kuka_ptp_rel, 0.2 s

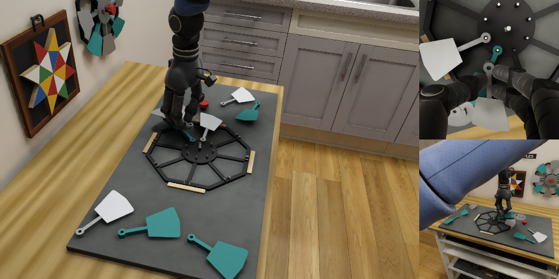R joints -11 119 -10 112 -60 17 88, 538 -689 78, -2 -1 -100, 87 49 -2, 3, tips 0 -13 176, 15 13 178, -15 13 178. Torso joints 576. Base. Camera 804 35 609, -34 -72 -61, -92 38 7

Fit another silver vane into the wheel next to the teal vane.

PTP_REL {A1 -5.03, A2 1.62, A3 3.97, A4 0.83, A5 2.29, A6 -0.45, A7 -8.20}
GRIP(0.4)
SET_torso({t1 1.1})
